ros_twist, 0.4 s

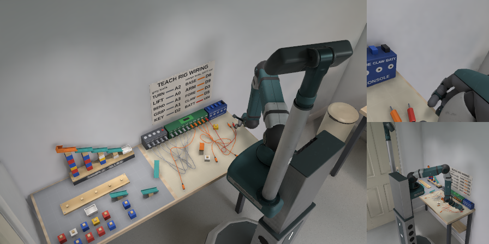R 484 -293 47, 44 16 -88, 34 -94 0, 15, tips 17 26 106, 17 68 108, 7 44 74. Base. Camera -348 838 1449, 53 -45 -71, -63 -77 1

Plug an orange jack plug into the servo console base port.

twist: {linear: {x: 0.095, y: 0.030, z: -0.086}, angular: {x: -0.15, y: 0.31, z: 0.49}}
gripper: {position: 0.019}
thumb: {thumb_x: -0.002, thumb_y: -0.003, thumb_z: 0.000}
index: {index_x: -0.003, index_y: 0.005, index_z: 0.000}
middle: {middle_x: 0.000, middle_y: 0.000, middle_z: 0.000}
cmd_vel: {linear: {x: 0.000, y: 0.000}, angular: {z: 0.000}}
